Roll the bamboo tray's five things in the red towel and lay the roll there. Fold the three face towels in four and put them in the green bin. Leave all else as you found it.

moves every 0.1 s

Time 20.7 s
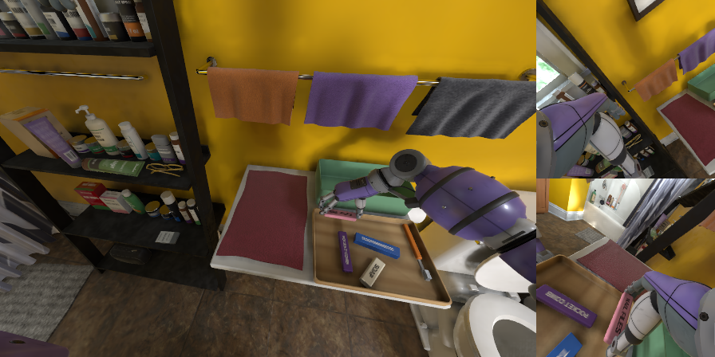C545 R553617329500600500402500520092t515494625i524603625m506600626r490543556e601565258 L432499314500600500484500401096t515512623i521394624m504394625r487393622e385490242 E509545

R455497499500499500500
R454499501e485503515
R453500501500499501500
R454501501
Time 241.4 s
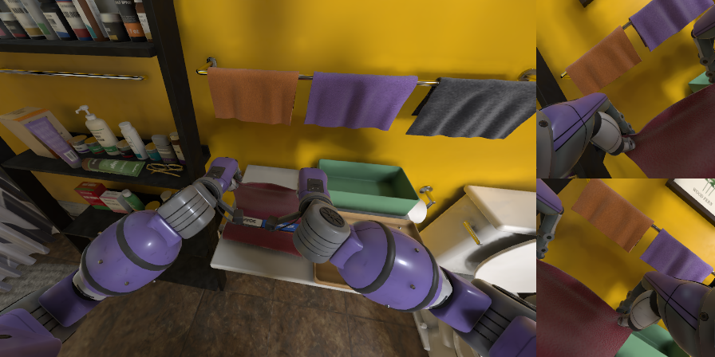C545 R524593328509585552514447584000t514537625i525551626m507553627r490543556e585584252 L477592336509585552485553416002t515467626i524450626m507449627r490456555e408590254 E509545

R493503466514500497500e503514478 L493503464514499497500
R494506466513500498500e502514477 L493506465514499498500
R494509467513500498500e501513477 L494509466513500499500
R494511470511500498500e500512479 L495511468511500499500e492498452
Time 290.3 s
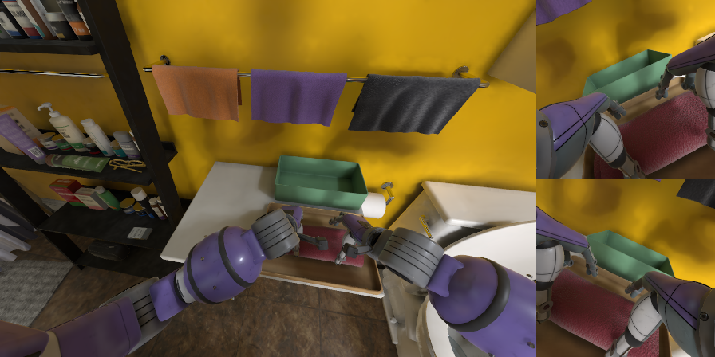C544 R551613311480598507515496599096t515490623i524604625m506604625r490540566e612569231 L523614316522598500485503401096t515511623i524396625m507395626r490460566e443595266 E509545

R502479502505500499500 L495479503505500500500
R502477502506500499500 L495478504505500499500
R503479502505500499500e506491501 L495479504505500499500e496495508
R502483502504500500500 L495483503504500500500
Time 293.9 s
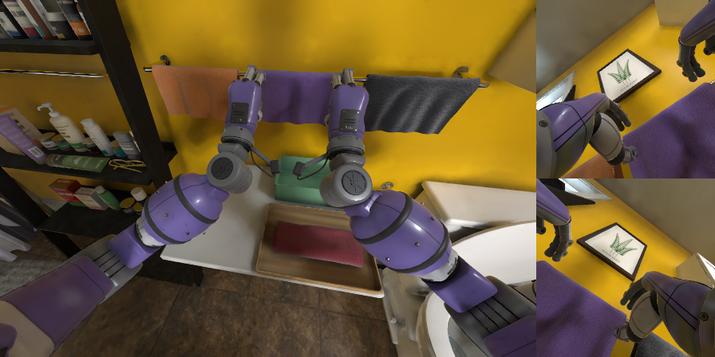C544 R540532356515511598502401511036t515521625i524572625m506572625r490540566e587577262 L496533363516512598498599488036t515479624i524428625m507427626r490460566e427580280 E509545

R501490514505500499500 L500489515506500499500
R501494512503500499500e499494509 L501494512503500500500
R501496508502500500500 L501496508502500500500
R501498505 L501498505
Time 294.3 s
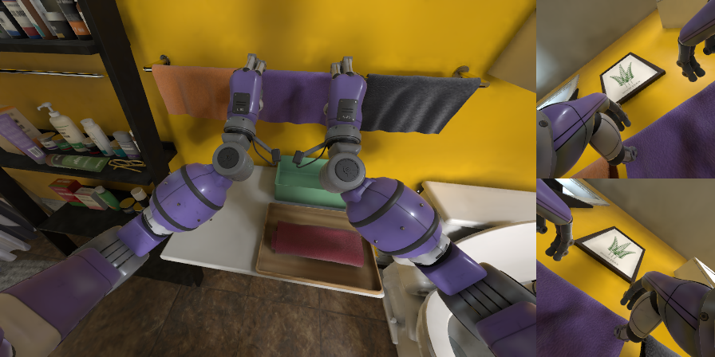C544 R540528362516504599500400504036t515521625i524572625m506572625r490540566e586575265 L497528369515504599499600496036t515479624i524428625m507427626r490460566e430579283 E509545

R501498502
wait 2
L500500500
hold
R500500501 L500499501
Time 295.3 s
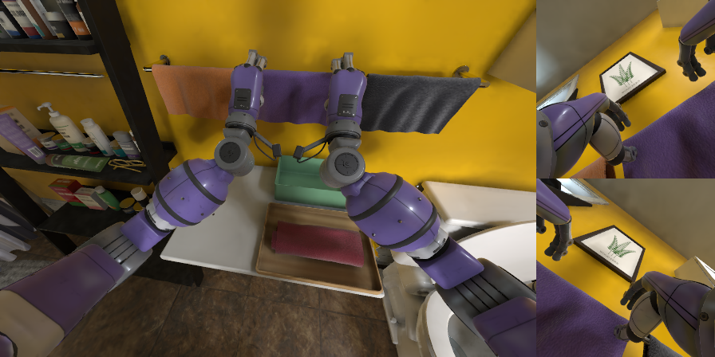C544 R541527365516504599501400504036t515521625i524572625m506572625r490540566e585574267 L497527372516504599499600497036t515479624i524428625m507427626r490460566e431578285 E509545

R501497509 L501497508
R501498509 L501498509
R501499508 L501499508
R501499506 L501500507
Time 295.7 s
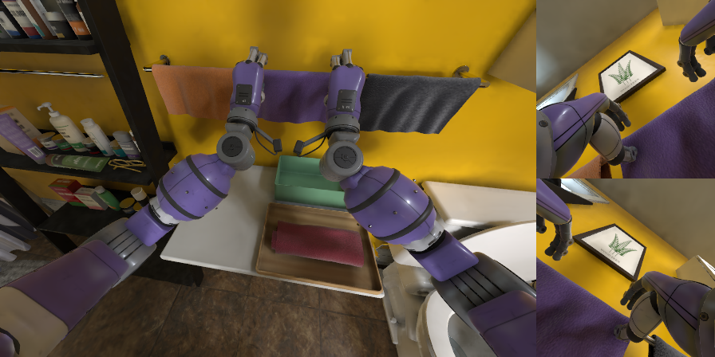C544 R541526369516504599501400504036t515521625i524572625m506572625r490540566e584573268 L498526376516504599499600496036t515479624i524428625m507427626r490460566e432577286 E509545

R501499505 L501499505
L501499503
R500500502 L501500502
R500500501
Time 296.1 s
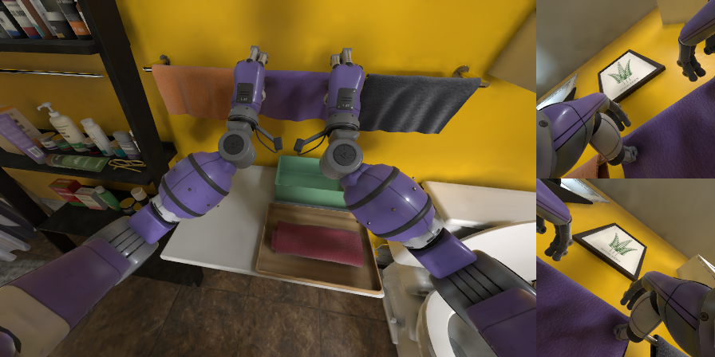C544 R541526370515504599501400504036t515521625i524572625m506572625r490540566e583572269 L498526377516504599499600496036t515479624i524428625m507427626r490460566e433577287 E509545

L500500500
hold
hold
hold
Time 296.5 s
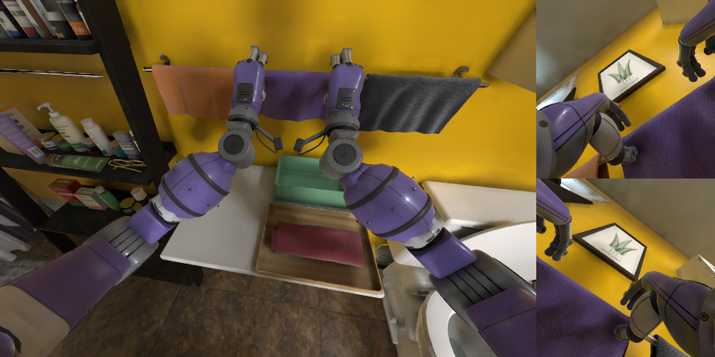C544 R541526370515504599501400504036t515521625i524572625m506572625r490540566e583572269 L498526377516504599499600496036t515479624i524428625m507427626r490460566e433577287 E509545

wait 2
Rt500503500i500498500m500497500 Lt500498500i500502500m500504499
R500501500t500506500i500496500m500495500 Lt500496500i500504500m500506499
Ri500496500m500495500 L500501500m500506500
Rt500505500i500496500m500495500 Lt500496500i500504500m500505500
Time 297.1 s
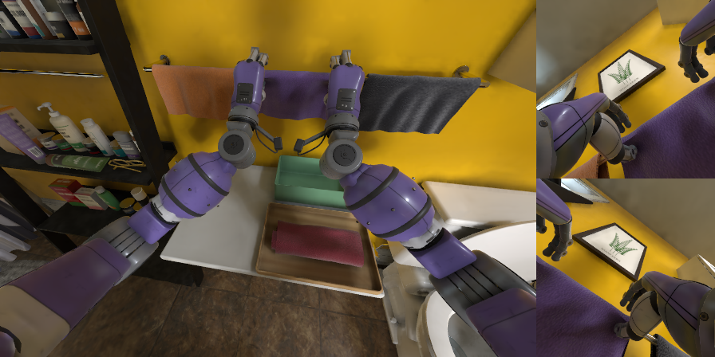C544 R541526370515504599501400504030t515524625i524569625m506569626r490540566e583572269 L498526377516504599499600496030t515477624i524431625m507432625r490460566e433577287 E509545

Rt500506500i500496500m500495500 Li500504500m500505500
Ri500496500m500494500 Lt500497501m500505500
Rt500507499i500495500m500494500 Lt500496500i500504500m500505500
Rt500503499i500495500m500494500 Lt500495500i500504500m500505500
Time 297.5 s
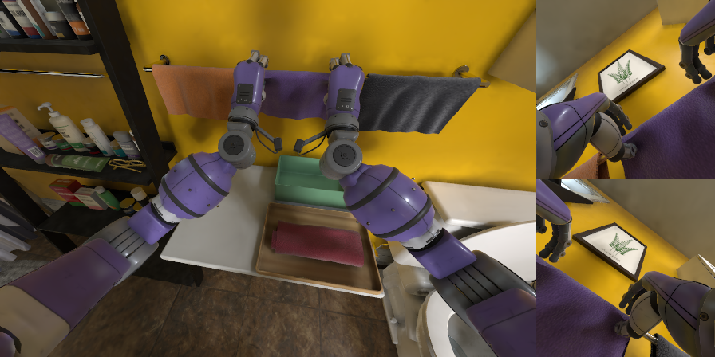C544 R541526370515504599501400504023t515526625i524565625m506562626r490540566e583572269 L498526377516504599499600496023t515475625i524435625m507438625r490460566e433577287 E509545

Ri500495500m500494500 Lt500494500i500504500m500505500
Ri500495500m500494500 Lt500494500i500504500m500505500
Ri500495500m500494499 Lt500495500i500504501m500506500
Ri500495500m500493499 Lt500497499i500504500m500506499
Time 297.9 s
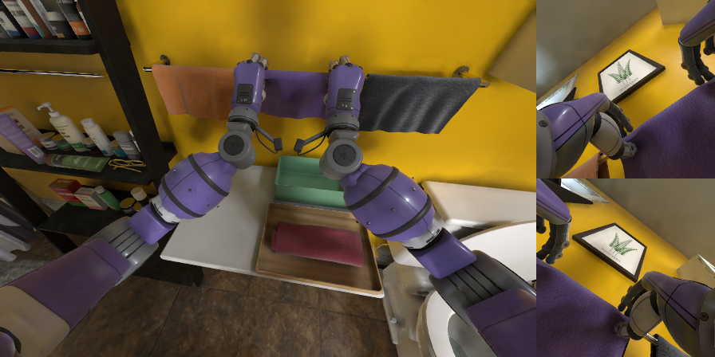C544 R541526370515504599501400504018t515525625i524558625m506556626r490540566e583572269 L498526377516504599499600496017t515474625i524440625m507443626r490460566e433577287 E509545

Ri500495500m500493499 Li500505500m499507499
Ri500494500m500497499 Li500506500m499503499
Ri500494499 Li500506500
Ri500492498 Li500507499
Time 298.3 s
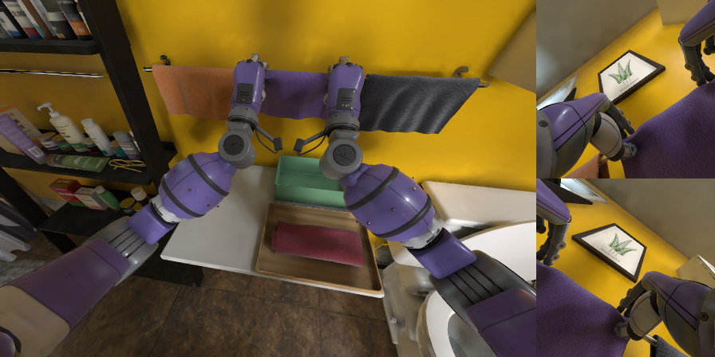C544 R541526370515504599501400503016t515524625i524554627m507554627r490540566e583572269 L498526377516503599499600497015t515475625i524445626m506445627r490460566e433577287 E509545

Rt500509499i499495499m499495498 Li499507498
Rt501513498i497494498m499493497r500501499 Lt500490498i498505498m500505498
Rt501518496i496491497m499491496r500500497 Lt501485497i497507497m500507497r500500498
Rt501518496m499490496r500500497 Lt501482496i497509497m500508496r500500497
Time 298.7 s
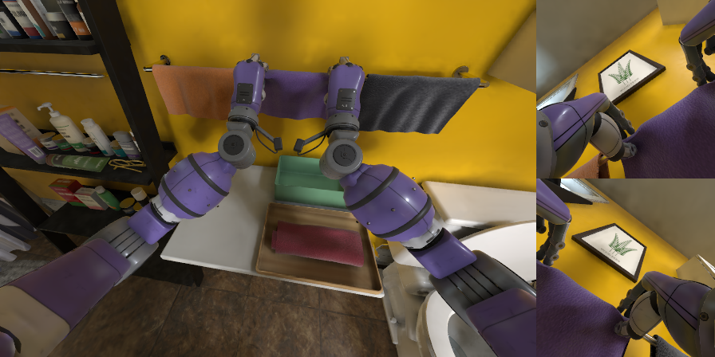C544 R541526370515504599501400504014t515525625i524554627m506554627r490540564e583572269 L498526377516503599499600497014t515475625i524446626m507446626r490460565e433577287 E509545

Rr500500497
R500502501t501518496r500500497 L500502502r500500497
R501503501i498490496m500490495 L500503502t501482496r500500497
R501504502r500501497 L500504502i498509497m498508497
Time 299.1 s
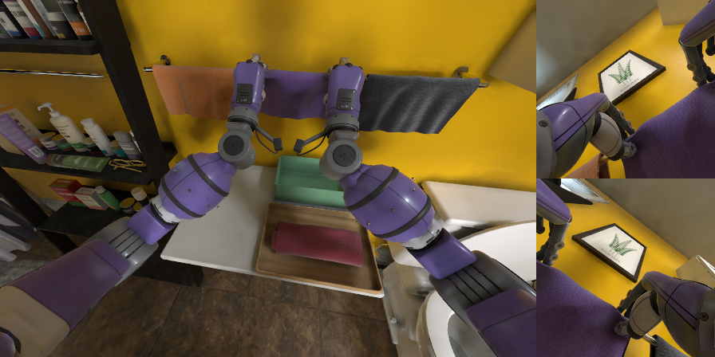C544 R541526370515503599501400503014t515525625i525554627m506554627r490540561e583573269 L498526376516503599499600497012t515474625i524446627m507446626r490460561e433577287 E509545

R500505502t501518495i497489496m499489495 Lr500500497
Rr500501497 L500505503i497510496
R500505503 Lm500509496r500499497
Rr500501498
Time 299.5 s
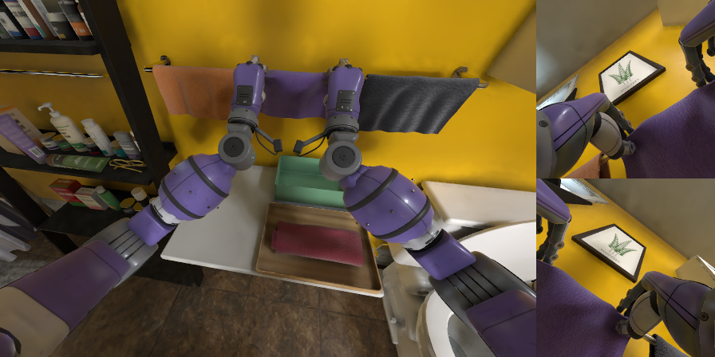C544 R540537368517503599501400503013t514527625i525555627m506555628r490541557e581584267 L497537375517503598499600497010t515472625i524446627m506446627r490459558e431588286 E509545

Li498511497r500499498
Rr500501499 Lr500499499
Rr500501499 L501504505t501484496r500499499
Rt502516496 Lm498509496r500498499
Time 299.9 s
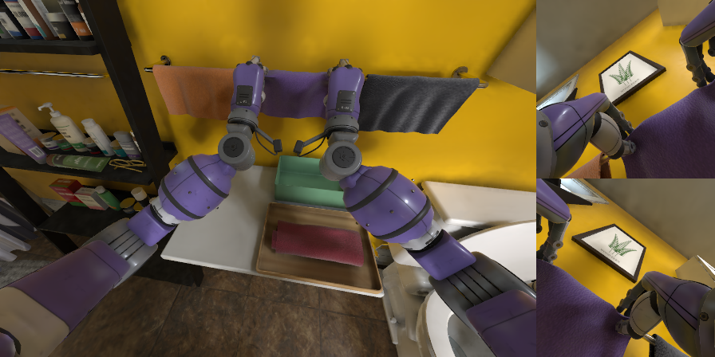C544 R540537368517503599501400503012t514528625i525555627m506555628r490543556e581584267 L497537375517503599499600497009t515471625i525447627m507447626r490458556e431589286 E509545

hold
hold
hold
hold
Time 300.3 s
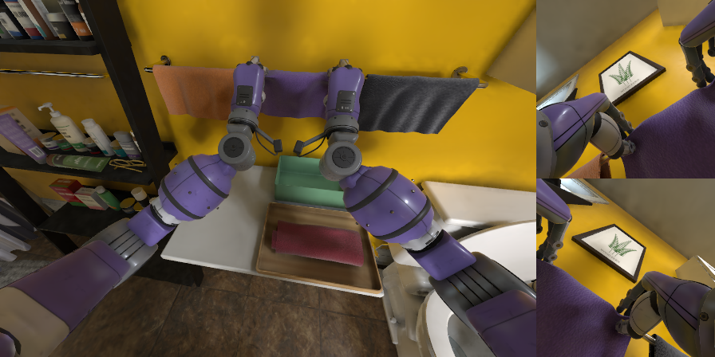C544 R540537367517503599501400503011t514528625i525554627m506554628r490543555e581584267 L497537374517503599499600497008t514471625i525448626m506447626r490456555e431589286 E509545

R501504504
Rt502520494i497487495m499487493 L500504506t502480494i496511496m500511495
R501504504t502520494m499487493 L500504505t502479494i496512496
R501504505 L500504505m499510495
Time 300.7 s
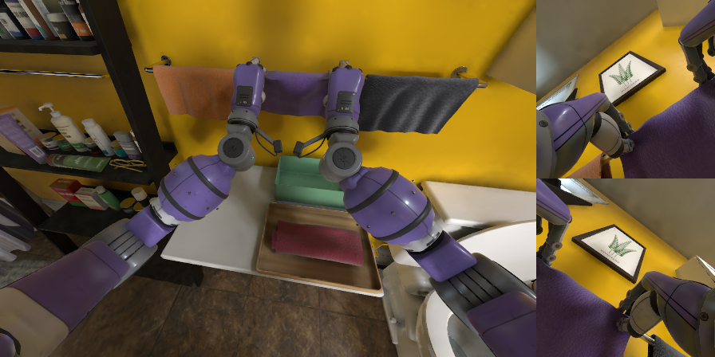C544 R540537367517503599501400503003t515533624i525549625m506552627r490543555e582584267 L497537374517503598499600497002t514467624i524449626m507449626r490456555e431589286 E509545

R501504504 L500504504t502482494
R501504503i496492497 L500504503i497511495m498510495
R501504502 L500504502
R501504501m499487494 L500504501
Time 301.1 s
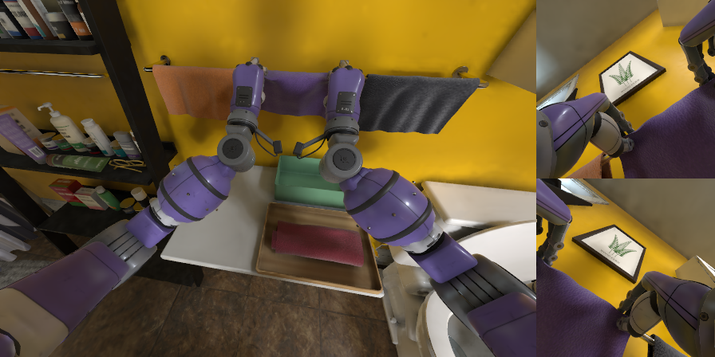C544 R540538366517503599501400503003t515533624i524549625m506552627r490543555e582585266 L497537373517503598499600497002t514466624i524449626m506449626r490456555e431589286 E509545

R501503500t502517495i497491496 L500504501e497498500
R501503499 L500503500
R500503499500500500500 L500503499
R500502499 L500503498
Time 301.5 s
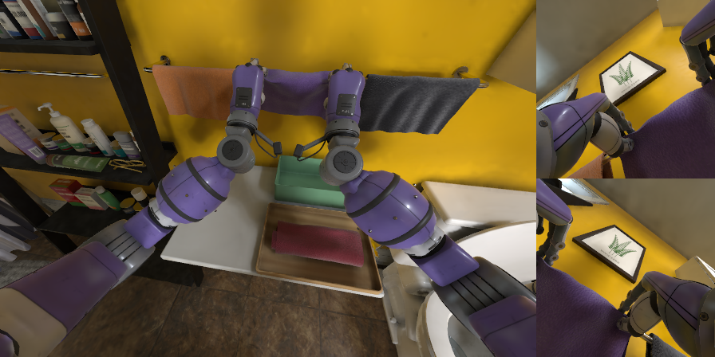C544 R541527367515503599500400503002t514533624i523549625m502549626r490543555e584574267 L498527374516503599499600497001t515466624i525449626m506450626r490456555e432578286 E509545

R500500498 L499502498
R500500497i498491496 L499501497
R499500494e504499498 L499500494
R499499492 L499499492
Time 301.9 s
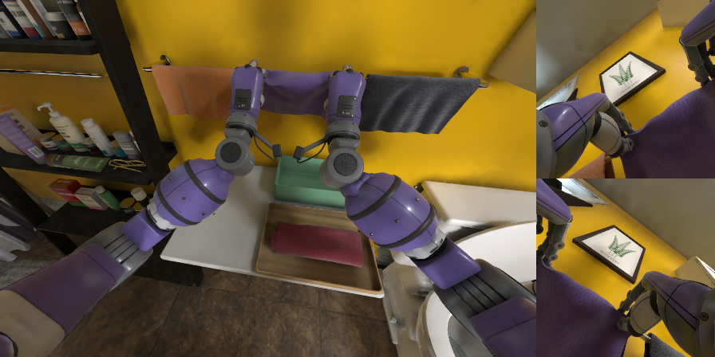C544 R541528365515503599501400503001t514533624i523549625m502549626r490543555e585574266 L497527372516504599499600497001t515466624i524450625m506450626r490456555e431578285 E509545

R498498491 L498499491
R498499492 L498499492
R499499494 L499500494
R500499496 L500499496
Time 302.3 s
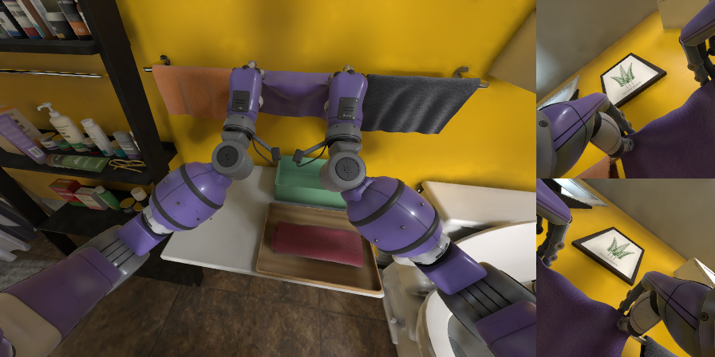C544 R540527362515503599501400503001t514533624i523549625m502549626r490543555e586575265 L497527369516504599499600496001t514466624i524450625m506450626r490456555e430579283 E509545

L500500498
hold
hold
hold
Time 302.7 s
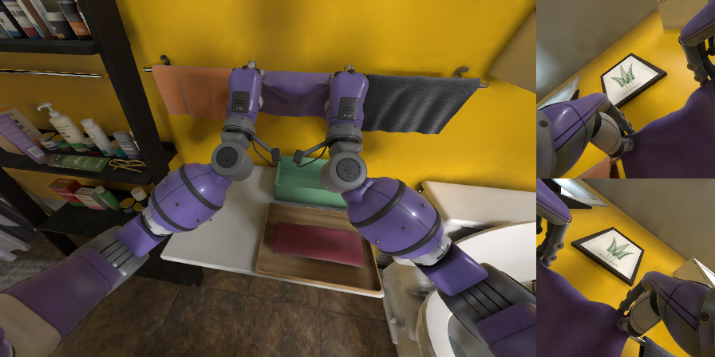C544 R540527361515503599501400503001t514533624i523549625m502549626r490543555e586575265 L497527368516504599499600496001t514466624i524450625m506450626r490456555e429579283 E509545

hold
hold
hold
hold
R500499497499500500500 L499499498499500500500
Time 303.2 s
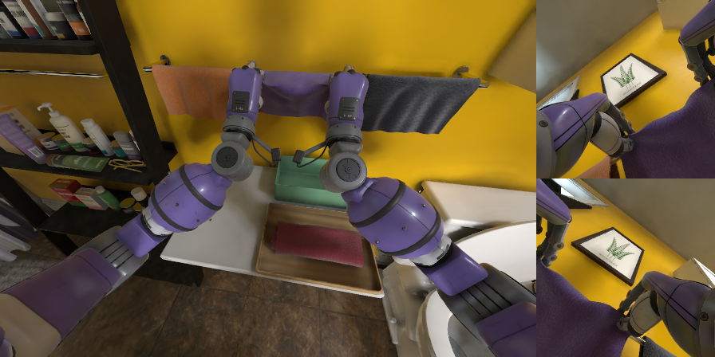C544 R540527361515503599501400503001t514533624i523549625m502549626r490543555e586575265 L497527368516504599499600496001t514466624i524450625m506450626r490456555e429579283 E509545

R499498495498500500500 L499498495498500500500
R498497491496500501500 L498497491496500500500
R498495487494500501500 L498495487495500501500
R498494482493500501500 L497493483493500501500
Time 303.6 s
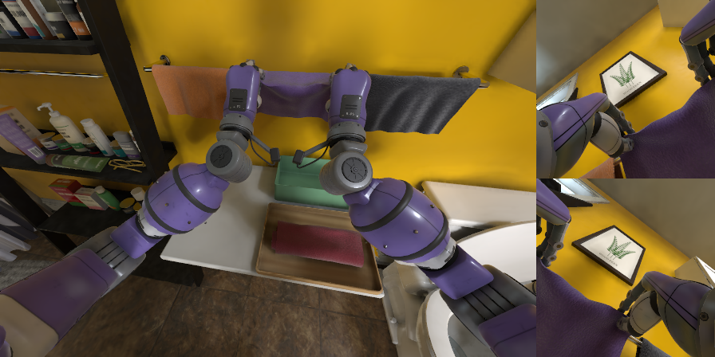C544 R539526359515508599501400507001t514533624i523549625m502549626r490543555e587575264 L496526365516508598499600492001t514466624i524450625m506450626r490456555e428579283 E509545

R497494480491500501500e505496500 L497493480491500501500
R496496479489500502500e504495502 L496496479489500502500
R496498479488500502500e502496503 L496499479488500502500
R496503481488501502500e499498503 L496503481487500502500
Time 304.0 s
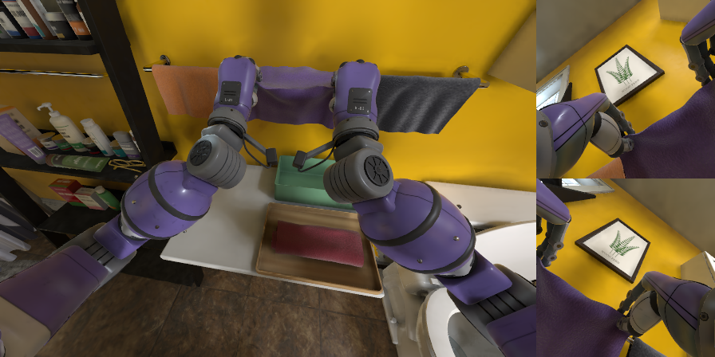C544 R538524350515521597503402521001t514533624i523548625m502549626r490543555e589573264 L495524357515521597497598479001t514466624i524450625m506450625r490456555e424576283 E509545

R496508483487501502500 L497508482486500502500
R496514486487500502500 L497514486487500503500i497510496
R496520489487500502500m503491495 L496520489488500503500e494498498
R497526493488500502500i498492497 L497527493488499502500e493501495
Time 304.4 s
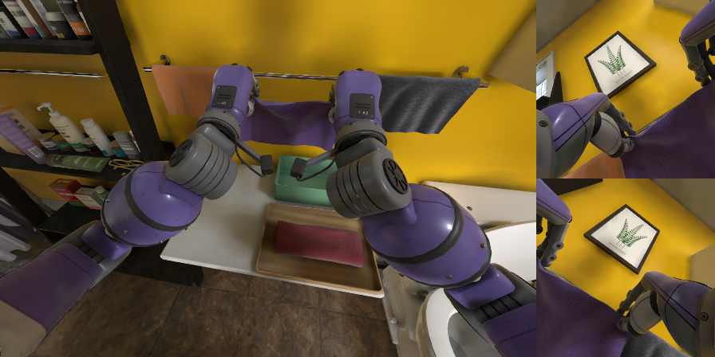C544 R536531343514541590506409541001t515532624i523548625m504549626r490543555e587574265 L493531349514541590493591459000t515467624i525452625m506451625r490456555e422575283 E509545

R497531496488500502500t502518494 L497532496488499501500
R498534498489500502500t501519494i497491497m498490495 L498534498489500501500
R497536498490500502500e499509491 L498536498489500502500
R497537499490500501500e500508490 L497536499490500502500
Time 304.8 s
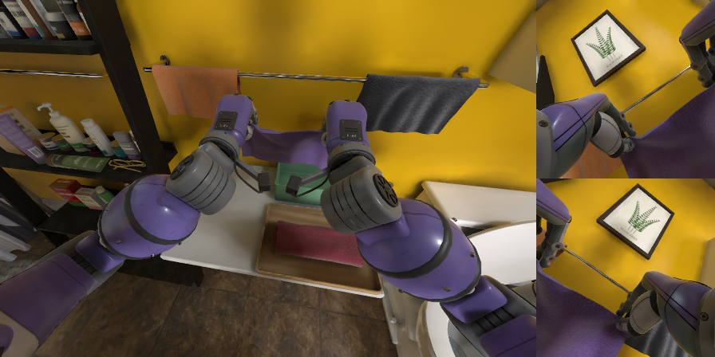C544 R535545341513555582509417555001t514531625i523546624m503548626r490543555e587578261 L492546348513556582492583445000t514467624i525452625m506451625r490456555e420577279 E509545

R497536499491500501500i498492497e500508489 L497535499492500502500t502481494
R497537499492500501500t503521493e499509488 L497537499492500501500
R497537499493500501500e499510487 L497537498493500501500
R497536499494500501500e499510487 L497537498494500501500
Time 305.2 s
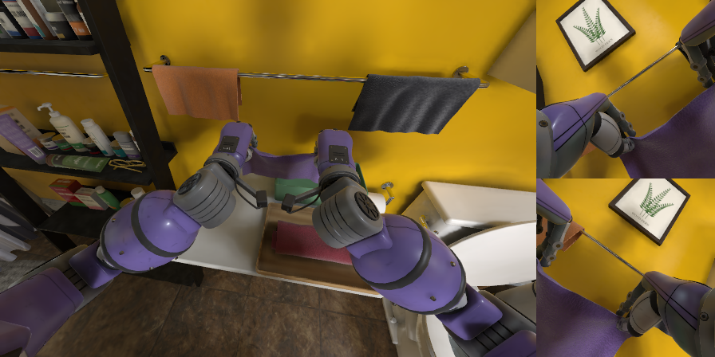C544 R534559340512564576510423563001t514531625i523546624m502547626r490543555e586582256 L491559347512564576490577437000t514467625i525452625m506451625r490456555e416580273 E509545

R497535498495500501500e499509487 L497535499495500501500
R498530498496500501500e499507489 L497530499496500501500m500508496
R498525499496500501500e499505492 L498524499496500500500
R498517500 L498517499497500500500
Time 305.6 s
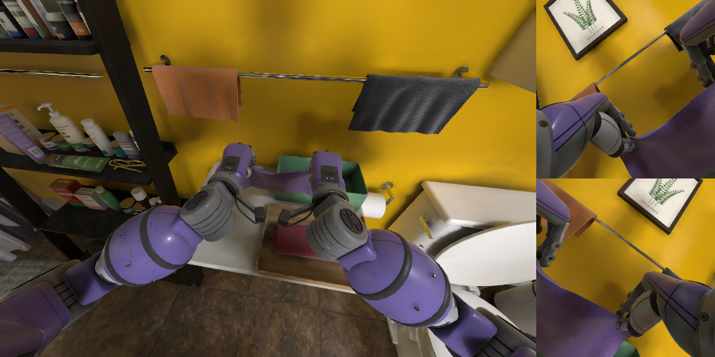C544 R533574339511570571511428569000t514531625i523546624m502547626r490543555e586585251 L489575346511570571489572431000t515467625i525452625m507452625r490456555e414582268 E509545

R499510500 L499510500m498508496
R500504499499500500500 L499505500
L500502500
R500500500 Lt502480493
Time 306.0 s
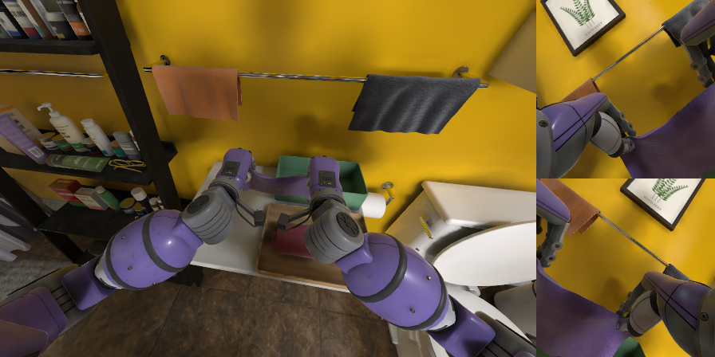C544 R532577339511571570511429570000t514531625i523546624m502547626r490543555e586586250 L489577346511571570489571430000t515467625i525452625m507452625r490456555e414583266 E509545

hold
hold
hold
hold
